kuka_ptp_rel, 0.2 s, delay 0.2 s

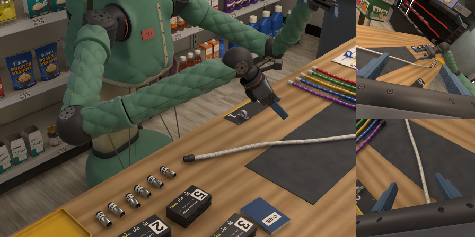R joints 72 56 -55 107 -99 69 6, 848 -262 134, 50 45 -74, 66 -75 0, 80. L joints 53 32 -15 112 -91 67 9, 786 144 308, 40 -90 -16, -82 -43 37, 110. Torso joints 445. Camera 1272 -1365 828, -49 68 -54, 81 59 0

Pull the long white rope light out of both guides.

R: PTP_REL {A1 0.03, A2 0.02, A3 0.03, A4 0.05, A5 0.02, A6 0.06, A7 0.05}
